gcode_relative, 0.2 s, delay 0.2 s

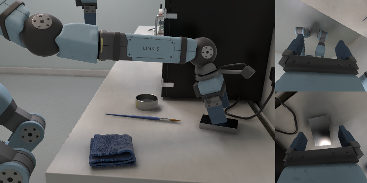R 848 -485 51, 33 -18 -93, -50 -87 -1, 94. L 505 -79 247, 0 0 -100, 0 -100 0, 94. Camera 505 -1160 377, 15 92 -35, 99 -16 1

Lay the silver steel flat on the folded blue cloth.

T1 G91 G1 X0.9 Y0.5 Z-11.4 A0.0 B0.0 C0.0 S81.3
